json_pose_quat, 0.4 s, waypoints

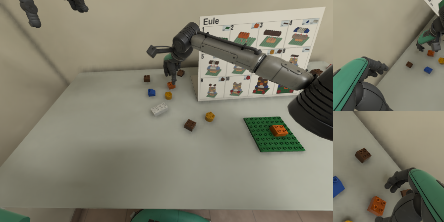R 685 101 54, 0 0 -100, 87 49 0, 57, tips 15 11 125, 24 83 126, 7 83 125, -10 40 66, -21 39 60. L 498 299 333, 0 -1 -100, -99 17 0, 96, tips 15 12 123, 21 -106 124, 4 -106 125, -13 -107 122, -28 -104 102. Base. Head 11 33. Camera 218 17 380, 63 16 -76, 18 -98 -6
{"right": {"position": [0.685, 0.101, 0.054], "rotation": [0.002, 0.507, 0.862, 0.001], "gripper": 0.057, "thumb": [0.015, 0.011, 0.125], "index": [0.024, 0.083, 0.126], "middle": [0.007, 0.083, 0.125], "ring": [-0.010, 0.040, 0.066], "little": [-0.021, 0.039, 0.060]}, "left": {"position": [0.498, 0.299, 0.333], "rotation": [0.001, 0.645, -0.764, 0.004], "gripper": 0.096, "thumb": [0.015, 0.012, 0.123], "index": [0.021, -0.106, 0.124], "middle": [0.004, -0.106, 0.125], "ring": [-0.013, -0.107, 0.122], "little": [-0.028, -0.104, 0.102]}, "base": [0.000, 0.000, 0.000], "head": [0.190, 0.567]}

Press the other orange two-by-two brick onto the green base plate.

{"right": {"position": [0.685, 0.100, 0.044], "rotation": [0.002, 0.500, 0.866, 0.002], "gripper": 0.051, "thumb": [0.015, 0.014, 0.125], "index": [0.024, 0.080, 0.126], "middle": [0.007, 0.079, 0.125]}}
